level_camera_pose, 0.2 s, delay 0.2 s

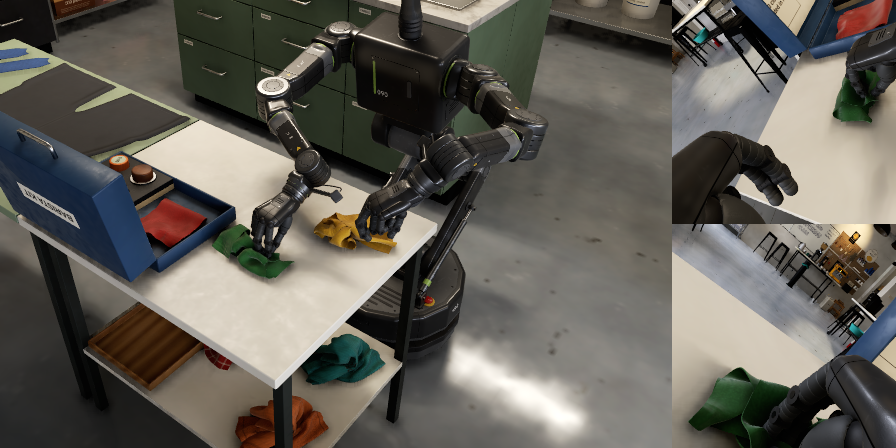R -127 1025 1215, -24 93 -27, -62 -36 -70, 4, tips 15 36 124, 24 53 126, 6 56 126, -10 40 66, -21 39 60. L 118 867 1093, -9 100 -1, 98 9 16, 34, tips 15 -22 124, 24 -71 125, 6 -71 125, -10 -40 66, -21 -39 60. Base. Camera 1044, 2 61 79, 100 -3 0
R468756554476593473438464430004t500500500i500500500m500500500r500500500l500500500 L529717523491600499598509516034t500500500i500500500m500500500r500500500l500500500 B500500500

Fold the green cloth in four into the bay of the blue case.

R468756553474592471439461431000t500505500i500494499m500491500
